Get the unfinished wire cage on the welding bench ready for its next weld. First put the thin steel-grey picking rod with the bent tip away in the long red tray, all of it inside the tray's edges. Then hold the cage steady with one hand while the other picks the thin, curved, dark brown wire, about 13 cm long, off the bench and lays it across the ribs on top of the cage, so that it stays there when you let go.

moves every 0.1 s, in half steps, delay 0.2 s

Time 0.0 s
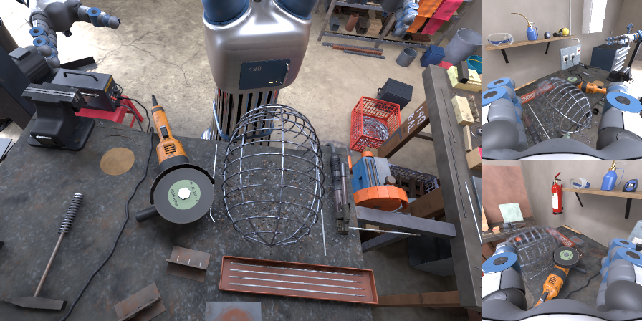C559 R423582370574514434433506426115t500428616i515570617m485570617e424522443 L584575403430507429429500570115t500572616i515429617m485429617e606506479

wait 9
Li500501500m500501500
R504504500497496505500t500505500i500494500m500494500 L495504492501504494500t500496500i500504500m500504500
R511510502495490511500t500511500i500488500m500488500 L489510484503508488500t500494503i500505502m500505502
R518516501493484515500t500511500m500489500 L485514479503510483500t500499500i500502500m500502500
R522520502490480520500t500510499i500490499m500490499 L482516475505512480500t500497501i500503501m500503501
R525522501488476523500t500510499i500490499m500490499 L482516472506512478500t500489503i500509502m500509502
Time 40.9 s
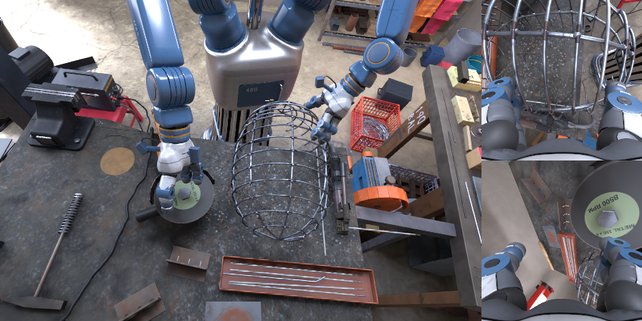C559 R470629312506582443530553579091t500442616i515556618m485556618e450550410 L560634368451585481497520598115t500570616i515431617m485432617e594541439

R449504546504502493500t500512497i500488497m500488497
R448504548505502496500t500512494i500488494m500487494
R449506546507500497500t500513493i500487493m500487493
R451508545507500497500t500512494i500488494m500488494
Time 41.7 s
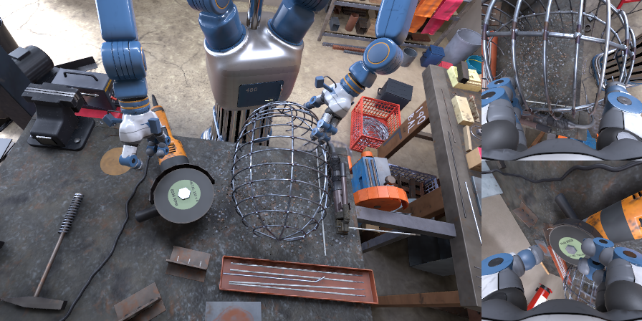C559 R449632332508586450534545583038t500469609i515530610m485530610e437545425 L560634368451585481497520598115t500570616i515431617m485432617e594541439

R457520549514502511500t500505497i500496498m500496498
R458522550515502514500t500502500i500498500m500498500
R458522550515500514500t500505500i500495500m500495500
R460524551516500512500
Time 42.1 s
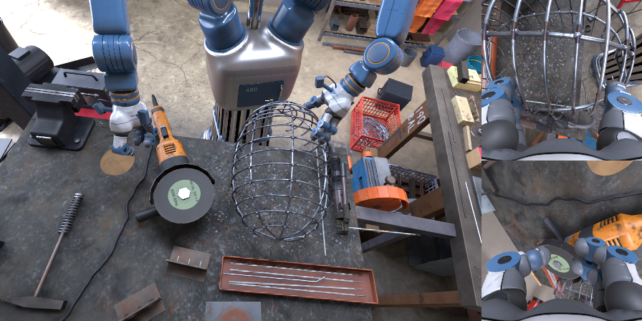C559 R438637344499592461532538587025t500476607i515524609m485523609e437543429 L560634368451585481497520598115t500570616i515431617m485432617e594541439

R458524550516502512500t500502499i500498499m500498499
R461524549516502512500t500508495i500493496m500493496
R461526549517502510500t500502499i500498499m500498499
R463526545515500507500t500505497i500496498m500496498
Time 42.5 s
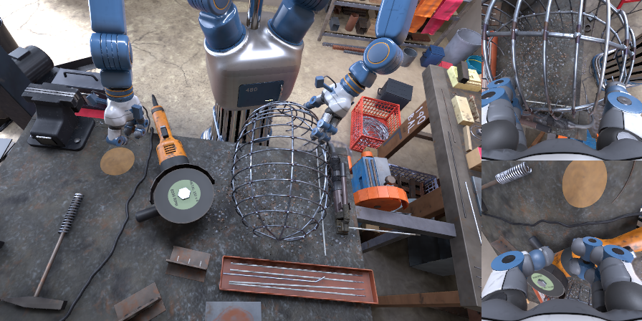C559 R430642354491595471530531590017t500480607i515520608m485520608e437542430 L560634368451585481497520598115t500570616i515431617m485432617e594541439

R468526541514500504500t500506497i500495498m500495498
R470524538513500501500t500497502i500501502m500501502
R471524536513500498500t500496503
R471524536511500497500
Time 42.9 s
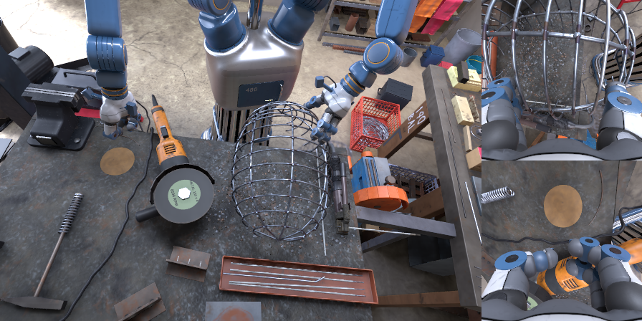C559 R423648363488598481529522593008t500485604i515516607m485515607e435544431 L560634368451585481497520598115t500570616i515431617m485432617e594541439

R472526535510500495500
R472526535511500493500
R472526535511500493500
R475528534511500493500
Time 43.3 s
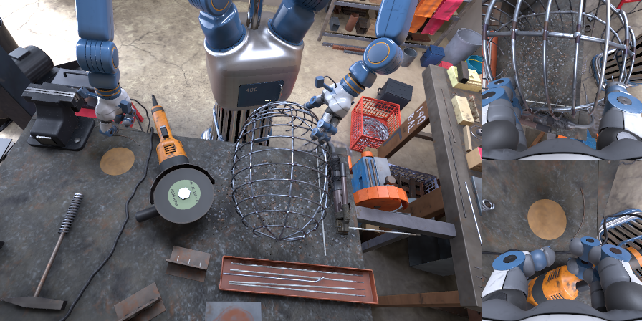C559 R417654371492599490530512595016t500480607i515518609m485518609e431546432 L560634368451585481497520598115t500570616i515431617m485432617e594541439

R475528534510500492500
R477524530510500492500
R480520525509500494500e473522509
R486514519505500496500e477518512
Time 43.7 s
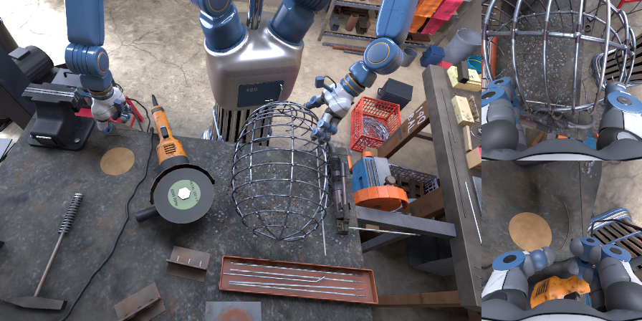C559 R412660378498600497530503595016t500480608i515519609m485518609e426550432 L560634368451585481497520598115t500570616i515431617m485432617e594541439

hold
hold
hold
hold
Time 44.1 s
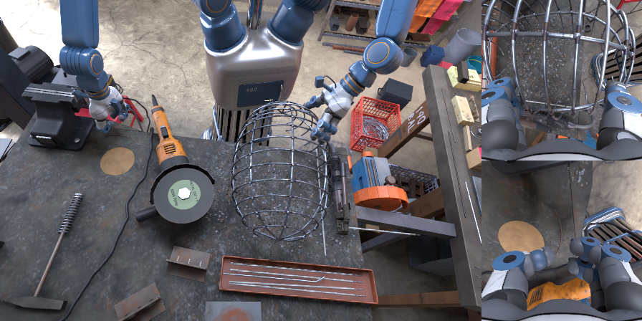C559 R410662380500600499530500595016t500480608i515519609m485518609e423553434 L560634368451585481497520598115t500570616i515431617m485432617e594541439

R502514501 L498500499500502500500t500498500m500501500
R506526501 Lt500498501i500502501m500502501
R510534499 L498500499500502500500t500500499i500502500m500501500
R508534498 L498498499500504500500t500501500i500501500m500501500
